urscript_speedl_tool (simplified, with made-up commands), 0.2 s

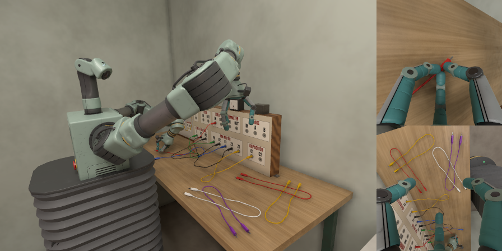R 158 180 737, 6 100 -2, -98 6 18, 95, tips 0 -56 147, 48 28 146, -48 28 146. L -223 493 1351, -57 78 25, -71 -63 31, 6, tips 0 18 147, 8 -1 142, -8 -1 142. Base. Camera 1330, -1 24 97, 100 6 0

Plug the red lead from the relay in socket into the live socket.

right: speedl(in_tool([0.000, 0.000, 0.000, 0.00, 0.00, 0.00]), a=5)
right: rq_move(83)
right: set_thumb([0.000, 0.000, 0.000])
right: set_index([0.000, 0.000, 0.000])
right: set_middle([0.000, 0.000, 0.000])
left: speedl(in_tool([-0.001, 0.055, -0.070, 0.00, -0.40, 0.51]), a=5)
left: rq_move(250)
left: set_thumb([0.000, 0.000, 0.000])
left: set_index([-0.018, 0.010, -0.016])
left: set_middle([0.015, 0.011, -0.016])
set_base([0.000, 0.000, 0.00])
